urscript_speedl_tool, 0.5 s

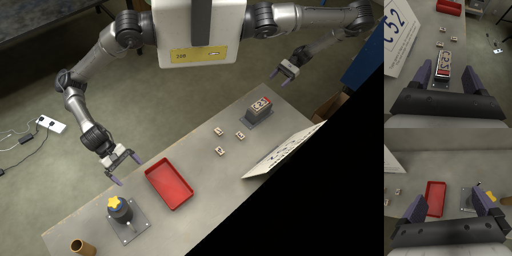R -228 933 388, 61 64 -47, -61 0 -80, 94. L 431 1023 911, -68 46 -56, -63 0 77, 66. Base. Camera 1251, 0 85 53, 100 0 0

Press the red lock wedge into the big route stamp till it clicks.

halt
